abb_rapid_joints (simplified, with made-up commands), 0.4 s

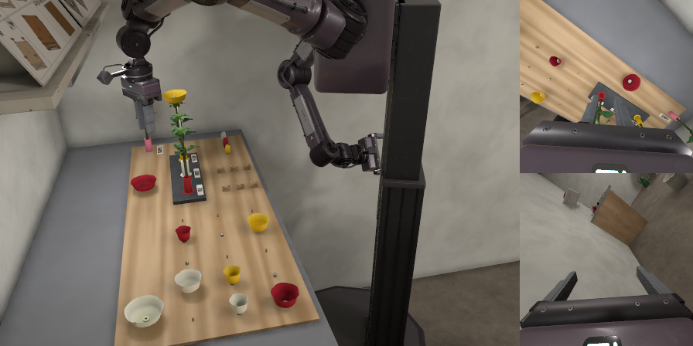R joints 37 14 -142 82 -79 14 -166, -102 -290 833, -82 -55 -18, -21 57 -79, 110. L joints 123 35 -131 92 -68 26 15, 532 236 1118, 0 0 -100, 80 -60 0, 28. Torso joints 851. Base. Camera 13 1258 1552, 20 -86 -46, -98 -21 -4
T_ROB_R: MoveAbsJ [36.8,13.6,-141.8,82.1,-78.7,13.8,-166.5], v10, fine, tool0;
T_ROB_R: g_MoveTo 110.0;
T_ROB_L: MoveAbsJ [123.3,35.4,-131.1,92.2,-68.5,25.7,15.1], v10, fine, tool0;
T_ROB_L: g_MoveTo 27.8;
Set_torso [851.4];
Set_base [0.0,0.0,0.0];

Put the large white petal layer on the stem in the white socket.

T_ROB_L: MoveAbsJ [123.7,48.6,-134.8,92.7,-70.7,20.5,2.0], v300, fine, tool0;
Set_base [-0.1,0.0,0.0];
